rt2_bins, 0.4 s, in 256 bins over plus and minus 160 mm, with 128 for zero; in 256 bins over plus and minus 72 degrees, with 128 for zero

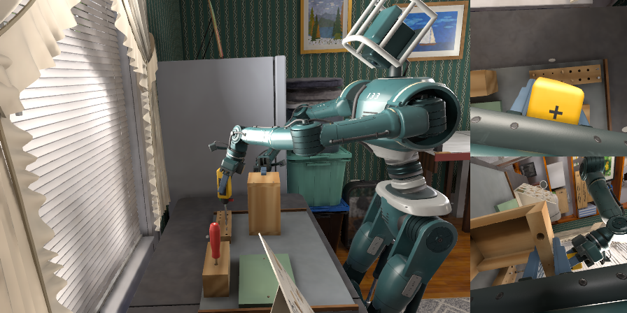R 446 -168 956, 9 100 0, 0 0 100, 15. L 601 -55 957, 36 -11 -93, -31 -95 0, 42. Base. Camera 555 1122 1351, 0 -97 -23, -100 1 -4

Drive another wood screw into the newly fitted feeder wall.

0 128 128 128 128 128 128 255 128 127 120 128 129 127 182 128 128 128
